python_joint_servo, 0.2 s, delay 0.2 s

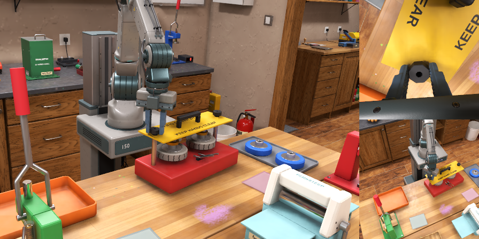R joints 33 10 15 115 -3 54 -144, 449 -138 181, 1 0 -100, 80 61 0, 31. Torso joints 540. Base. Camera 1319 -788 599, -72 61 -33, 63 77 7
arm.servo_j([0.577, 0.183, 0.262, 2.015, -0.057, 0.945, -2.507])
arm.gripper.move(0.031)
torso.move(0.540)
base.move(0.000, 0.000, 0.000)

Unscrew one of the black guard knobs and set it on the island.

arm.servo_j([0.597, 0.185, 0.281, 2.013, -0.063, 0.942, -2.686])
arm.gripper.move(0.001)
